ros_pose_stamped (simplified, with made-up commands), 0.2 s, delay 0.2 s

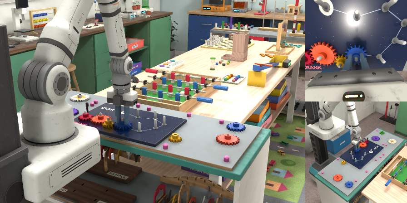R 475 24 53, 0 0 -100, 9 -100 0, 23. Base. Camera -703 -770 637, 82 46 -34, 49 -87 0
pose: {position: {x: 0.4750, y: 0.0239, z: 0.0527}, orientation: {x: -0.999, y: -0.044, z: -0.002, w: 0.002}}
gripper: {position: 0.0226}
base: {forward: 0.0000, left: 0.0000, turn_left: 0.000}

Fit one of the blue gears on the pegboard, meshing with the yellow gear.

pose: {position: {x: 0.4750, y: 0.0239, z: 0.0525}, orientation: {x: -0.999, y: -0.048, z: -0.002, w: 0.002}}
gripper: {position: 0.0326}
base: {forward: 0.0001, left: 0.0000, turn_left: 0.000}
